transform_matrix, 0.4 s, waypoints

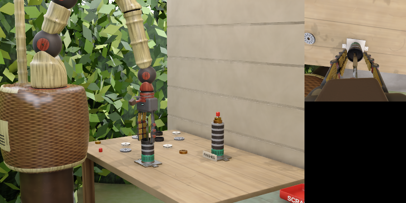R 378 -274 123, -1 0 -100, 14 -99 0, 57. Base. Camera -653 -1913 581, 54 83 -15, 84 -54 -1
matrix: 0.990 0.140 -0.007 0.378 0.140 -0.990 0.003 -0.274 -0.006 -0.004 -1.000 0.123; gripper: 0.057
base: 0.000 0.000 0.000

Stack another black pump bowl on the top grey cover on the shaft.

matrix: 0.990 0.141 -0.005 0.377 0.141 -0.990 0.002 -0.273 -0.005 -0.003 -1.000 0.122; gripper: 0.068
